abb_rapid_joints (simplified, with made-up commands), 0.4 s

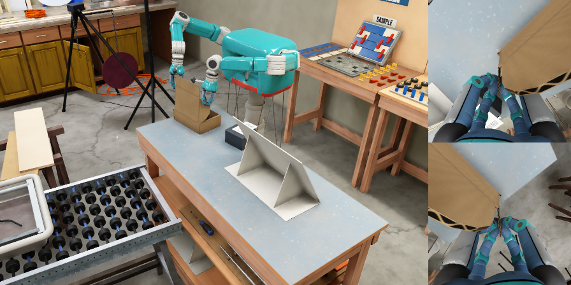R joints 112 41 -102 83 -68 66 -32, 543 -103 184, 19 8 -98, 1 -100 -8, 3, tips 0 -8 123, 8 0 123, 0 8 123, -7 0 123. L joints 99 50 -83 89 -82 77 -29, 539 156 183, 19 -7 -98, 2 -100 7, 2, tips 0 7 123, 9 0 122, 0 -8 123, -7 0 123. Torso joints 443. Base. Camera 1669 1507 1067, -55 -63 -54, -75 66 0
T_ROB_R: MoveAbsJ [112.3,41.3,-101.5,83.1,-68.2,65.7,-31.8], v10, fine, tool0;
T_ROB_R: g_MoveTo 3.0;
T_ROB_R: Set_thumb [0.0,-7.9,122.6];
T_ROB_R: Set_index [7.8,0.0,122.9];
T_ROB_R: Set_middle [0.0,8.4,123.2];
T_ROB_R: Set_ring [-7.1,0.0,123.4];
T_ROB_L: MoveAbsJ [99.1,49.9,-83.5,89.0,-82.1,77.2,-29.0], v10, fine, tool0;
T_ROB_L: g_MoveTo 2.5;
T_ROB_L: Set_thumb [0.0,7.4,123.2];
T_ROB_L: Set_index [8.6,0.0,122.3];
T_ROB_L: Set_middle [0.0,-8.4,123.5];
T_ROB_L: Set_ring [-7.1,0.0,123.3];
Set_torso [443.1];
Set_base [0.0,0.0,0.0];

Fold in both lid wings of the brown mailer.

T_ROB_R: MoveAbsJ [120.1,39.7,-109.9,95.1,-76.0,56.1,14.3], v150, fine, tool0;
T_ROB_R: g_MoveTo 0.0;
T_ROB_R: Set_thumb [0.0,2.4,116.2];
T_ROB_R: Set_index [-9.1,0.0,112.3];
T_ROB_R: Set_middle [0.0,-9.5,112.3];
T_ROB_R: Set_ring [11.2,0.0,112.2];
T_ROB_L: MoveAbsJ [101.4,50.2,-86.5,101.3,-92.3,73.8,16.4], v150, fine, tool0;
T_ROB_L: g_MoveTo 0.4;
T_ROB_L: Set_thumb [0.0,-4.0,116.4];
T_ROB_L: Set_index [-5.3,0.0,114.2];
T_ROB_L: Set_middle [0.0,10.1,112.5];
T_ROB_L: Set_ring [10.3,0.0,112.7];
Set_torso [442.2];
